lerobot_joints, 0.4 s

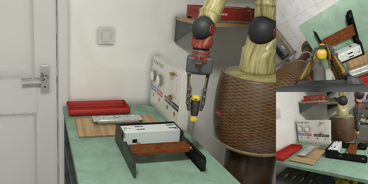R joints -29 -2 49 99 1 33 144, 429 223 234, 0 1 -100, 90 -43 0, 31. Torso joints 418. Camera 976 1344 620, -27 -92 -27, -96 26 5
{"j1.pos": -28.9, "j2.pos": -1.6, "j3.pos": 48.7, "j4.pos": 99.2, "j5.pos": 0.6, "j6.pos": 33.2, "j7.pos": 143.6, "grip.pos": 23, "t1.pos": 417.5}

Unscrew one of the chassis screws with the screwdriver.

{"j1.pos": -28.6, "j2.pos": -0.4, "j3.pos": 49.0, "j4.pos": 98.6, "j5.pos": 1.3, "j6.pos": 32.5, "j7.pos": 118.3, "grip.pos": 16, "t1.pos": 417.4}
